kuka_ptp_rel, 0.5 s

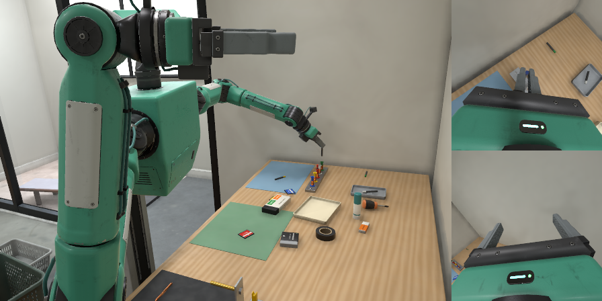R joints 43 61 31 112 -99 83 5, 484 -531 634, 96 27 -7, 27 -96 -5, 110. L joints 55 89 -72 106 42 -50 70, 565 633 144, 59 36 -72, 51 -86 0, 7. Torso joints 651. Base. Camera 532 -966 641, -24 92 -31, 97 24 -6

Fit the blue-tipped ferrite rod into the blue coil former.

R: PTP_REL {A1 0.03, A2 0.02, A3 -0.10, A4 -0.01, A5 -0.03, A6 -0.05, A7 0.02}
L: PTP_REL {A1 -2.75, A2 1.82, A3 0.07, A4 13.39, A5 -3.89, A6 3.30, A7 -2.71}
L: GRIP(0.0)
